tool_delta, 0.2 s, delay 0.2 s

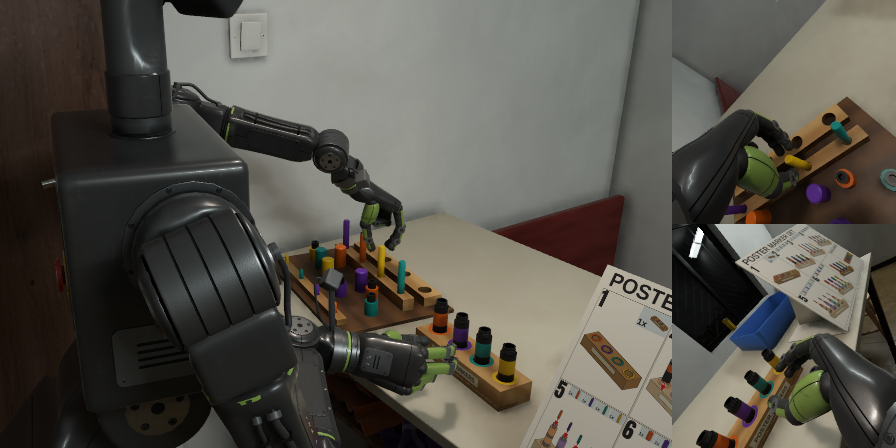R 159 556 938, 67 28 69, 72 -1 -70, 32, tips 15 23 124, 23 70 126, 6 71 125, -10 40 66, -21 39 60. L 99 542 1310, 0 100 0, -93 0 -38, 24, tips 15 -27 124, 23 -66 125, 6 -66 125, -10 -40 66, -22 -39 60. Base. Camera 1405, 1 36 93, 100 -2 0

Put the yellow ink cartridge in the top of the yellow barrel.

R500500500500500500501t500500500m500500500r500500500l500500500 L500500529500500500494t500495500i500504500m500505500r500500500l501500500 B500500500
